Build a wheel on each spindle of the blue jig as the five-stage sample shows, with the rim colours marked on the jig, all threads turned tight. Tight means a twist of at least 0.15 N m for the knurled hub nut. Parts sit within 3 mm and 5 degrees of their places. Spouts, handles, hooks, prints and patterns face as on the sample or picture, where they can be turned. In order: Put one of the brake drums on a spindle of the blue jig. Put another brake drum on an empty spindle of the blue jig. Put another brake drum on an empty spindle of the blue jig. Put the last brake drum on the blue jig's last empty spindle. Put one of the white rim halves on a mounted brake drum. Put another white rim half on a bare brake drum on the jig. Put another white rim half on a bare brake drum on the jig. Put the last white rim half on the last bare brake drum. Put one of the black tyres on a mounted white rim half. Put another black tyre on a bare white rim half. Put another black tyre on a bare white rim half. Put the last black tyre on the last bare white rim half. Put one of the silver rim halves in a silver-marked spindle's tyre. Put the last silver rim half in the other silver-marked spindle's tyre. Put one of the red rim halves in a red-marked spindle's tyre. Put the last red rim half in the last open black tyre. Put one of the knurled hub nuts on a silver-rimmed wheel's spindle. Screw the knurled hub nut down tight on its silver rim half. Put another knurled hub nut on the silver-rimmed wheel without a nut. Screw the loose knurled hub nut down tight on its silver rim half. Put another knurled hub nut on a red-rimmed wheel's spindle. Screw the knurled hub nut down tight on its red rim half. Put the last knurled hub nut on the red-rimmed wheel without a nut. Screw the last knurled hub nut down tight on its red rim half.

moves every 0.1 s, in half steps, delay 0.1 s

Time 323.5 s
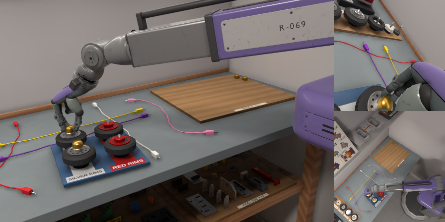C521 R434595459501600499412501547016t513531621i524563622m506562622r492529569l484530560e484540445

R500498500503610499500
R500496500503612499500t507518494r500500496l500501499
R500496500503610499500
R502496501501610498500
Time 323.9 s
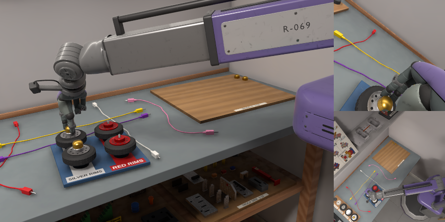C521 R434595459499600499469501595015t510532621i524562622m506562622r492528565l483530557e473540431

R502498501501612498500t510518493m500490496r500500498
R502498501502610497500
R502496501500604496500t507512496i499496499m500493497
R503496499499588497500t502503500i500499500m499498500r499500500
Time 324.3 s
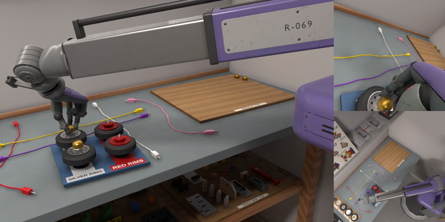C521 R434595459499600500545500589015t509532621i524561622m507563623r492528564l483531557e452541428

R502496501499564497500t502499500i500501500m499501500r500500501
R500496500499534497500
Rt503498500i500501500m500502500
Ri500501500r500500499
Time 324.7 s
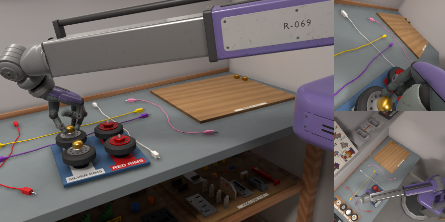C521 R434595459500600500575500566018t509530621i525563622m506564623r492528565l483531557e441541433

Rt501496500i500504500m500504500
hold
Rt501497500m500503500r500500502l500500502
R502498501500494500500t503499501i499502500r500500505l499501505
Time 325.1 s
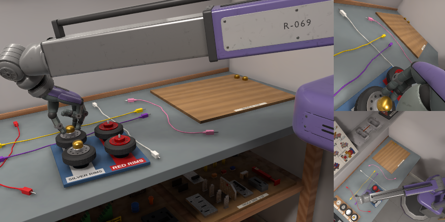C521 R434595459500600500575500566026t510526621i525567622m506568623r492528565l483531557e440541434

R502498501500474500500t504499501m500501500r499502509l500500505
R503498499499448502500l500501508
R503498499499422502500t502500500i500501500r499502506l500501508
R503496499502406501500r500501504
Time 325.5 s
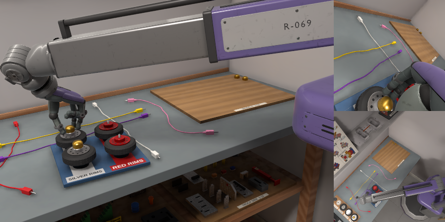C521 R434595459500600499556501583028t514525622i524569622m506569623r492530574l482531565e444541431

R503496499502398501500t501500500
R503498499501402503500t501503500m501498500l500501503
R503498499501418503500t501505500i500497500m501495500
R503498499501440503500i500493500m500495500
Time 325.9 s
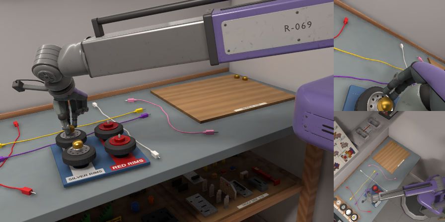C521 R434595460500600500490500599026t515527622i524569623m506568623r492531578l482532570e462540428

R503498499502468501500t500504500i500492500m500495500
Rt500499500i500497500m500495500
Ri500499500m500499500
R502498501499506502500t500509497i499497499m500496498r500500499l501500500
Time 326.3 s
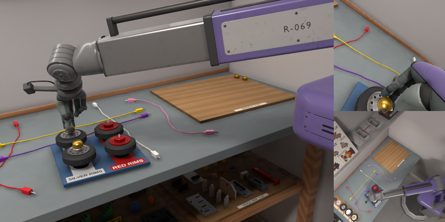C521 R434595459500600501470499595020t515528622i524563623m507563623r492531578l482533570e470540429

R503498499499522502500t501519494i498492498m499492496r500499496l501499496
R503498499500540500500t501517494i499493498
R502498501500558500500t503519494i499492498m499490496r500499496l502499496
R503498502500572500500t504519493r500499496l502500496
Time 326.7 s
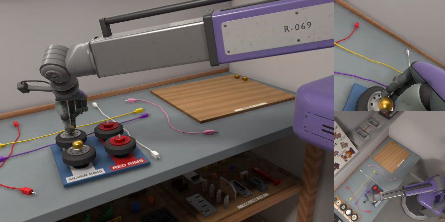C521 R434595459500600500489500599017t513531621i524561622m506563623r492530575l482532567e466540428

R504498500498578499500r500499496l501500496
R504498500498578499500t507521492i498492498m500489495r500499496l501499496
R504498500498578499500t509523491i497490497m500487494r500499496l500499496
R503496499501574498500t507516495i498494498m499491496r500500498l500500498
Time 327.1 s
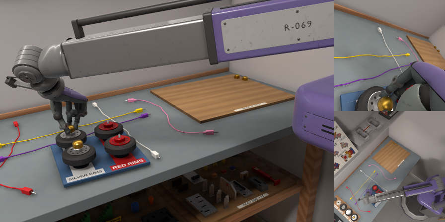C521 R434595459499600500543500590015t509532621i524560622m507563623r492529571l484531561e452540428

R503496499501562498500t504503499i500499499m499498499r500500501l500501501
R500496500500544500500t503499500i501500500m499502501r500501503
R500496500498524499500t504498500i500501500l500500502
Rm500502500r500500501
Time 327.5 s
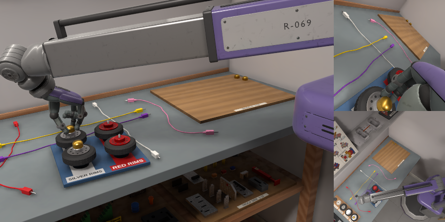C521 R434595459500600501574500567017t507530621i525562622m506563623r492529572l483531561e441541433

Rt502499500i499501500m500502500l500500501
Rt501496500i500504500m500504500
Rt503492501i500509500m500507500r500501502l500501504
Rt504494501i499509500r499501504l499501506
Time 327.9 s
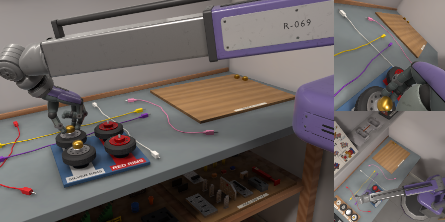C521 R434595459501600500575500566024t510527621i525565622m506567623r492529572l483531562e440541434

Ri499505501l499500502
R504492500t502500500m501502500r499501503l499500502
R505474503r500501502l500501504
R513456510499498502500t501500500
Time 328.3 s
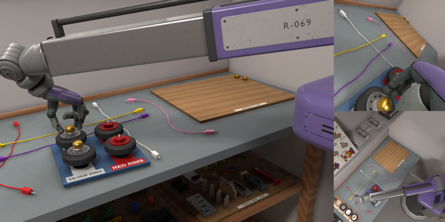C521 R434594459500600500575500566034t514523622i524572623m506572623r491531577l482532567e440540434

R531444530499494502500l500501502
R552446553500490500500l500500501
R568466572502488501500l500500501
R575490581500486500500
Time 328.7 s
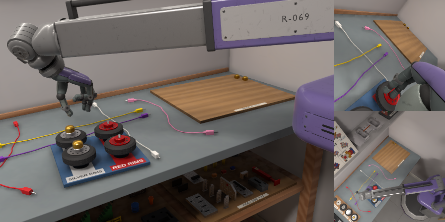C521 R439585466500600500572500569035t515523622i524572623m507573623r491531578l482532570e447531439

R579502586501484498500
R580504587501484498500
R580504584502484501500
R580504584502486501500
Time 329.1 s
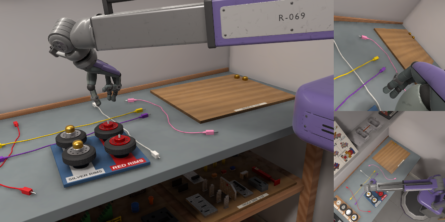C521 R457584485500600499563500577035t515523622i524572623m507573623r491531578l482532570e464531451

R580504584502486501500
R579504586500484500500
R580504587500484500500
R580504587503486499500
